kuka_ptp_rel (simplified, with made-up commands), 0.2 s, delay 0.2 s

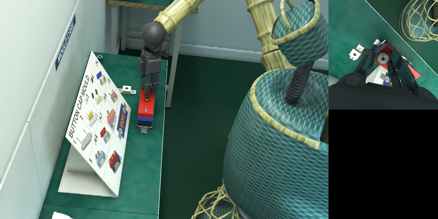R joints 138 32 55 123 -58 -67 24, 564 -59 101, 0 0 -100, -73 68 0, 36. Torso joints 434. Camera 86 1070 1099, 25 -70 -67, -90 -42 10

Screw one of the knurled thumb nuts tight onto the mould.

PTP_REL {A1 -2.98, A2 1.52, A3 3.51, A4 -0.06, A5 -1.89, A6 -2.63, A7 -22.01}
